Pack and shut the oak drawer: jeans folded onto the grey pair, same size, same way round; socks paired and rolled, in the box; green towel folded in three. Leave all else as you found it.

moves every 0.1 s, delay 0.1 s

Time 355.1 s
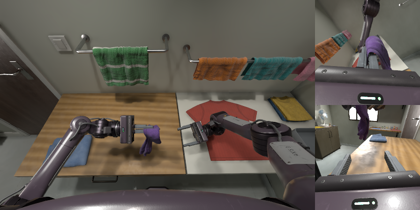C552 R531661322403500475475486596080e587592289 L496617312600492496502559419004e405613243 E500552

L500498498500501491500
L500497498500501491500
L500497499501501491500
L500497499501501491500e501499508
L500497499500501491500e497497509
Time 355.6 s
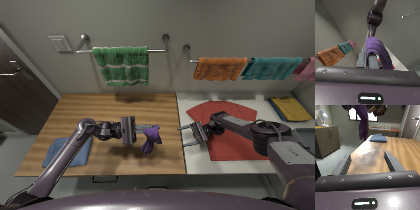C552 R531661322403500475475486596080e587592289 L496616312596474494511559420004e407614245 E500552

L499498499500500491500
L499498499500500491500
L500498499500501491500
L500497499500501491500
L500497499500500492500
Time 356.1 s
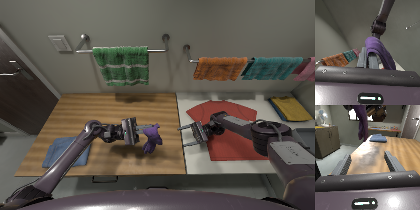C552 R531661322403500475475486596080e587592289 L496615312591459493519556419004e409614249 E500552

L500498499500500493500e500498510
L500498498501500493500
L499498499501500493500
L500498499500500494500
L500498499500501495500
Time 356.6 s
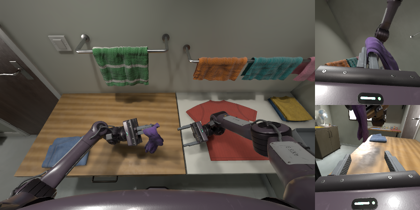C552 R531661322403500475475486596080e587592289 L496615312585447492526553419004e410614253 E500552

L500498498500501495500
L500498498500500495500
L500499498500500496500
L500498499500500496500
L500498499500500496500
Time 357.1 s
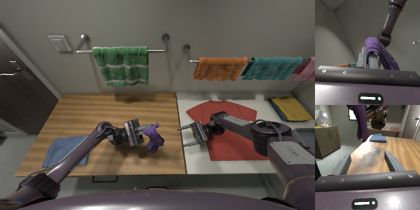C552 R531661322403500475475486596080e587592289 L496614312580440492529551419004e411613257 E500552

L500499499500500497500
L500499499500500497500
L499499499501500497500
hold
hold
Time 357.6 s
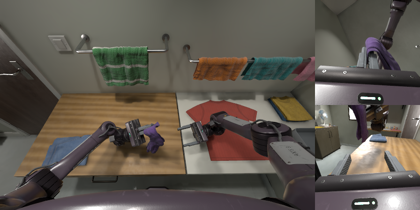C552 R531661322403500475475486596080e587592289 L496614312576436491532549419004e411612260 E500552

L500499498
hold
hold
hold
hold
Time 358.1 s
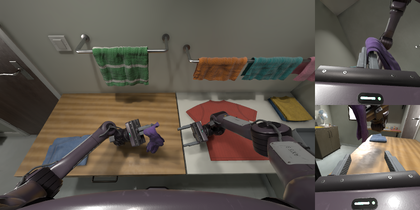C552 R531661322403500475475486596080e587592288 L496614312576436491532550419004e411612260 E500552

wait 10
R491498493499502500500
R482496487498504500500
R480495484498504500500
R480495485499503500500e512513479
R480495486499503499500e514516475
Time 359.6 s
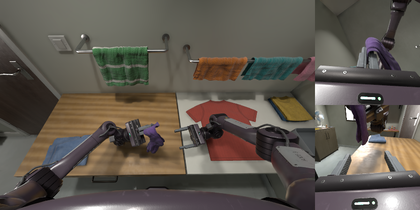C552 R524660317402499480480488597080e592596281 L496614312576436491532550419004e411612260 E500552

R481495488499503499500e510516473 L500499499
R481496489499503500500
R480496491499503500500
R480497492499503500500
R481497492499503500500
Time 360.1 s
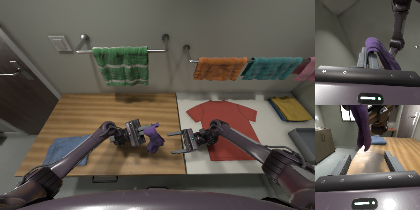C552 R513659312401500485485491598080e595605267 L496614312576436491532550419004e411612260 E500552

R480498493499503500500
R479498494499503500500
R477498493499503500500
R476499494499503500497e488514484
R476499495499503500500e484515485
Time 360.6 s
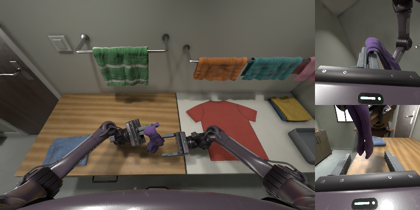C552 R502658308400500490490493599080e592611257 L496614312576436491532550419004e411613260 E500552

R477498495499503500494e483513486
R479499495499503500500e486510489
R483499495e488508491
R488499497500502500500e491506494
R492499498
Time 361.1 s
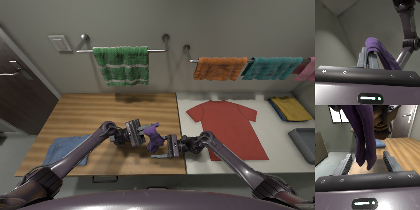C552 R490657307400500495495494600074e586616251 L496614312576436491532549419004e411613260 E500552

R496499498
R499499499500500500497
R500500499500500500497
hold
hold
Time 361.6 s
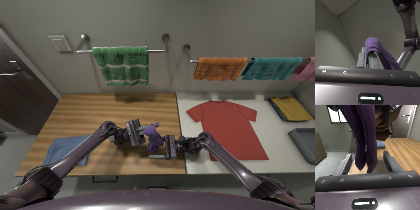C552 R489658306400500496496494600074e585617251 L496614312576436491532549419004e411612260 E500552

R500499499500500500494
hold
R500499499500500500492
hold
R499499498500500500490
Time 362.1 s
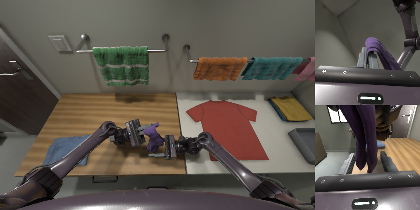C552 R489658306400500496496495600059e585617251 L496614312576436491532549419004e411612260 E500552

hold
hold
R500500499500500500487
hold
hold
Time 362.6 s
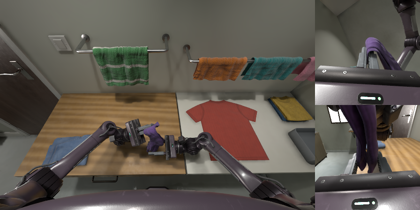C552 R489658306400500496496495600036e585617250 L496614312576436491532549419004e411612260 E500552

R500499499
R500499499500500500485
hold
hold
hold
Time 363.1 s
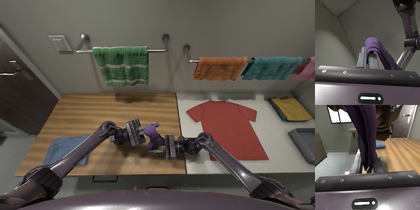C552 R489658306400500496496495600021e585617250 L496614312576436491532549419004e411612260 E500552

R500499499500500500486
hold
hold
hold
R500500499500500500495
